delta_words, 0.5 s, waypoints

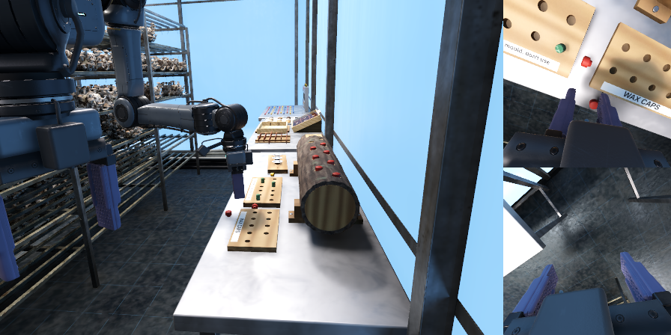R -193 149 292, 0 100 0, -50 0 -87, 94. L -48 317 864, 5 100 -1, 11 -2 -99, 34. Base. Camera 381, -1 28 96, 100 4 0

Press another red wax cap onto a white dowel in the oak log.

R right 0 L left 30 down 17 near 23 tipaway 1 ccw 1 tipleft 3
